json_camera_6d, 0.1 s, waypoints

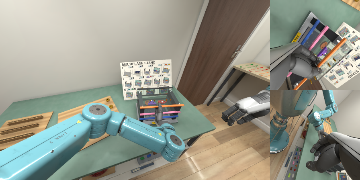R 390 122 364, 0 77 63, -100 -3 3, 26, tips 16 26 125, 24 67 126, 6 68 126. L 135 90 517, 11 -84 54, -2 -54 -84, 0, tips 15 -37 125, 24 -53 125, 6 -53 125. Base. Head 4 39. Camera 557, 0 -77 -63
{"right": {"position": [0.390, 0.122, 0.364], "rotation": [-0.040, 0.633, -0.773, -0.999, -0.026, 0.031], "gripper": 0.026, "thumb": [0.016, 0.026, 0.125], "index": [0.024, 0.067, 0.126], "middle": [0.006, 0.068, 0.126]}, "left": {"position": [0.135, 0.090, 0.517], "rotation": [-0.994, -0.084, 0.073, -0.016, -0.542, -0.840], "gripper": 0.000, "thumb": [0.015, -0.037, 0.125], "index": [0.024, -0.053, 0.125], "middle": [0.006, -0.053, 0.125]}, "base": [0.000, 0.000, 0.000], "head": [0.072, 0.688]}

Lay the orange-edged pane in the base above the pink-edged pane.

{"right": {"position": [0.390, 0.123, 0.364], "rotation": [-0.040, 0.631, -0.775, -0.999, -0.026, 0.030], "gripper": 0.027, "thumb": [0.016, 0.026, 0.125], "index": [0.023, 0.068, 0.125], "middle": [0.007, 0.068, 0.125]}, "left": {"position": [0.137, 0.090, 0.517], "rotation": [-0.994, -0.090, 0.069, -0.010, -0.537, -0.843], "gripper": 0.000, "thumb": [0.015, -0.057, 0.117], "index": [0.022, -0.045, 0.122], "middle": [0.005, -0.044, 0.120]}, "base": [0.000, -0.001, 0.000], "head": [0.086, 0.694]}
